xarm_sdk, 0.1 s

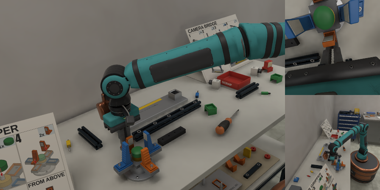R 520 628 76, 0 0 -100, -3 100 0, 8. Camera -116 944 620, 75 -47 -47, -57 -81 -9
arm.set_servo_cartesian([519.7, 627.5, 75.8, -179.9, 0.0, -178.1])
arm.set_gripper_position(62)

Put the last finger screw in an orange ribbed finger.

arm.set_servo_cartesian([519.7, 627.2, 70.2, -179.9, 0.0, -178.1])
arm.set_gripper_position(0)
